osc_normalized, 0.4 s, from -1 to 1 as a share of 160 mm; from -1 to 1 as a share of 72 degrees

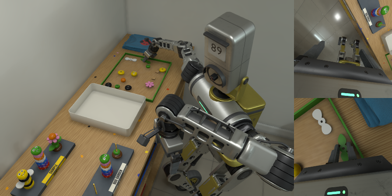R 74 -851 22, 27 -42 -87, -84 -55 0, 24. L 358 186 400, 0 0 -100, 0 -100 0, 110. Base. Camera 563 589 1069, -24 -69 -69, -95 33 1

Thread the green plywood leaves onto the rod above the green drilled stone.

[0.014, 0.006, 0.099, -0.001, 0.000, 0.007, 0.71, 0.000, 0.000, 0.000, 0.000, 0.000, 0.000, -1.00, 0.000, 0.000, 0.000]
